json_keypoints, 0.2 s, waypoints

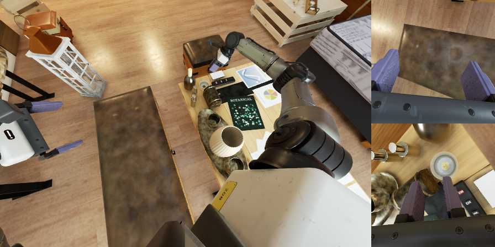R 463 -596 191, 28 38 -88, 52 -83 -20, 30. L 495 79 478, 9 -67 -73, -84 35 -42, 94. Camera 197 -42 769, 24 -27 -93, -75 -66 0
{"right": {"points": [429.6, -641.6, 296.4, 450.0, -574.8, 195.7, 475.9, -616.5, 185.7]}, "left": {"points": [484.4, 159.8, 566.5, 447.8, 99.0, 454.1, 543.1, 59.3, 502.4]}}

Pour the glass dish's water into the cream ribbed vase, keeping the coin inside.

{"right": {"points": [462.3, -653.0, 264.6, 476.4, -586.0, 162.9, 500.7, -628.1, 150.9]}, "left": {"points": [484.7, 159.8, 566.4, 448.1, 99.0, 454.1, 543.3, 59.2, 502.5]}}
